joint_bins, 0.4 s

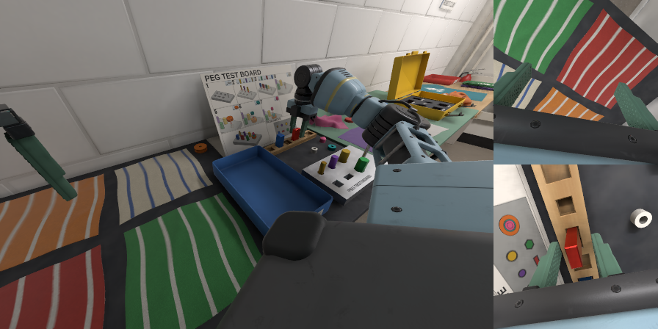R joints 97 86 -47 68 82 -104 -91, 402 -712 50, 0 0 -100, -94 33 0, 41. L joints 155 11 -82 88 120 -103 82, 432 -2 239, 0 0 -100, 0 100 0, 110. Torso joints 293. Base. Head -54 37. Camera 199 -71 368, 46 -65 -60, -81 -58 0

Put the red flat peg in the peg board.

129 126 129 128 127 127 128 3 128 128 128 128 128 128 128 255 128 128 128 128 128 128
